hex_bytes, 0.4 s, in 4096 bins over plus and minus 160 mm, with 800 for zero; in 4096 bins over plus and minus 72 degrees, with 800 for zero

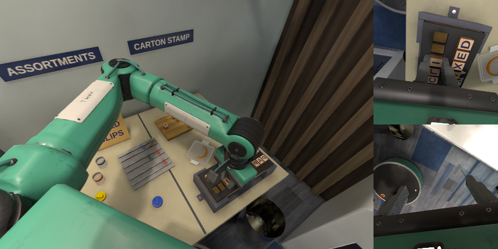R 600 253 -2, 0 100 0, 93 0 -37, 110. L 127 485 232, 0 100 0, -51 0 86, 21. Base. Head 22 45. Camera 560, 0 71 70, 100 0 0

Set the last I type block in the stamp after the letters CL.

8058018038008008000007FF7F779A806800801B30800800800800800
